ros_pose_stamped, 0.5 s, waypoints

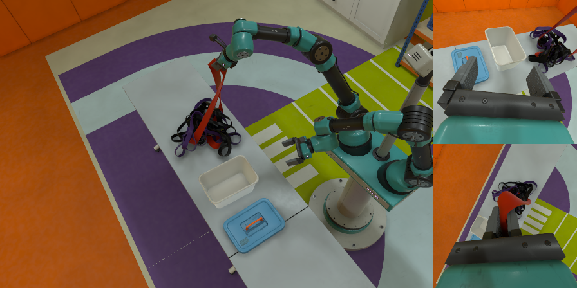R 563 -602 672, 36 -56 -75, -85 -53 0, 13. L 485 -193 365, 80 -47 -38, -51 -86 -2, 94. Camera 1119 397 1805, -24 -49 -84, -82 57 -10
right_pose: {position: {x: 0.5633, y: -0.6015, z: 0.6715}, orientation: {x: 0.818, y: -0.451, z: 0.313, w: 0.171}}
right_gripper: {position: 0.0127}
left_pose: {position: {x: 0.4846, y: -0.1931, z: 0.3652}, orientation: {x: 0.801, y: -0.226, z: 0.537, w: 0.140}}
left_gripper: {position: 0.0940}

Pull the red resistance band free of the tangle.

right_pose: {position: {x: 0.5271, y: -0.5123, z: 0.5995}, orientation: {x: 0.879, y: -0.436, z: 0.172, w: 0.084}}
right_gripper: {position: 0.0070}
left_pose: {position: {x: 0.4393, y: -0.3072, z: 0.3867}, orientation: {x: 0.700, y: -0.281, z: 0.612, w: 0.240}}
